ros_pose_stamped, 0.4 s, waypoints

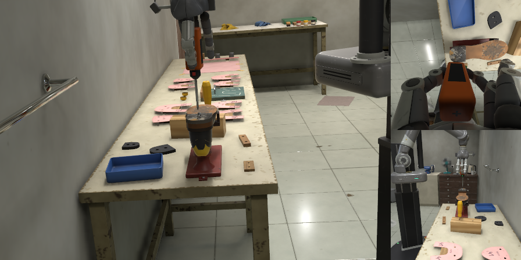R 242 477 334, 2 -1 -100, 86 -51 2, 35, tips 0 -30 175, 30 106 172, 0 28 178, -30 95 176. Base. Camera -993 926 518, 91 -32 -28, -35 -93 -8
pose: {position: {x: 0.2416, y: 0.4774, z: 0.3344}, orientation: {x: 0.870, y: 0.493, z: 0.007, w: 0.007}}
gripper: {position: 0.0351}
thumb: {thumb_x: 0.0000, thumb_y: -0.0304, thumb_z: 0.1750}
index: {index_x: 0.0303, index_y: 0.1055, index_z: 0.1719}
middle: {middle_x: 0.0000, middle_y: 0.0279, middle_z: 0.1776}
ring: {ring_x: -0.0303, ring_y: 0.0952, ring_z: 0.1762}
base: {forward: 0.0000, left: 0.0000, turn_left: 0.000}

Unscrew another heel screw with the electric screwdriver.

pose: {position: {x: 0.3081, y: 0.4615, z: 0.3547}, orientation: {x: 0.870, y: 0.493, z: 0.007, w: 0.007}}
gripper: {position: 0.0201}
thumb: {thumb_x: 0.0000, thumb_y: -0.0062, thumb_z: 0.1661}
index: {index_x: 0.0303, index_y: 0.1083, index_z: 0.1698}
middle: {middle_x: 0.0000, middle_y: -0.0092, middle_z: 0.1611}
ring: {ring_x: -0.0303, ring_y: 0.0954, ring_z: 0.1762}
base: {forward: 0.0000, left: 0.0000, turn_left: 0.001}
